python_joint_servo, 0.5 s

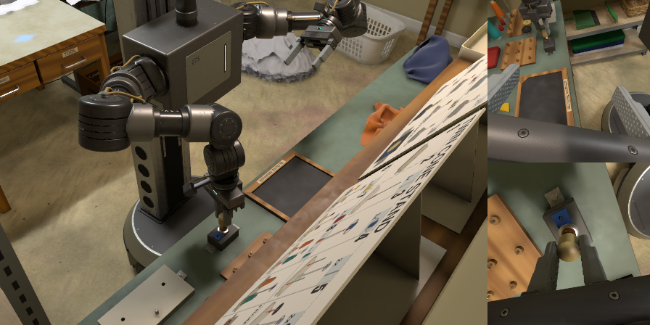R joints 127 48 -124 118 -74 19 84, 457 -349 89, 0 0 -100, -95 31 0, 25. L joints 86 43 -39 125 -65 32 -104, 397 89 309, -9 -87 -48, -89 29 -36, 110. Torso joints 581. Base. Camera 913 -952 980, -41 61 -68, 81 58 4
right.servo_j([2.225, 0.832, -2.160, 2.067, -1.299, 0.335, 1.473])
right.gripper.move(0.025)
left.servo_j([1.506, 0.749, -0.672, 2.177, -1.135, 0.555, -1.811])
left.gripper.move(0.110)
torso.move(0.581)
base.move(0.000, 0.000, 0.000)

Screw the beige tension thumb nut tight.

right.servo_j([2.222, 0.830, -2.152, 2.069, -1.308, 0.333, 2.375])
right.gripper.move(0.015)
left.servo_j([1.508, 0.749, -0.671, 2.177, -1.135, 0.557, -1.809])
torso.move(0.580)
